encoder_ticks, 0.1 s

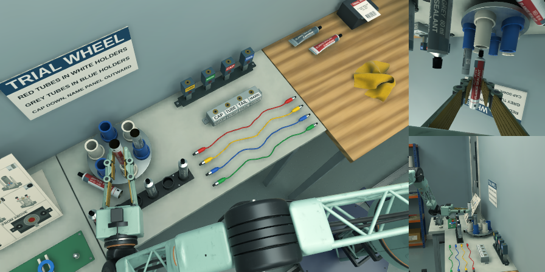R joints -69 78 66 94 -93 144, 679 752 1102, 90 -43 0, 43 90 1, 29. Torso joints 333. Base. Camera 263 751 2099, 31 -24 -92, -53 -85 4
1263,2933,2796,3113,995,3685,29,333,0,0,2048

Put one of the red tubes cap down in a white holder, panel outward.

1262,2939,2797,3108,997,3686,28,333,0,0,2048
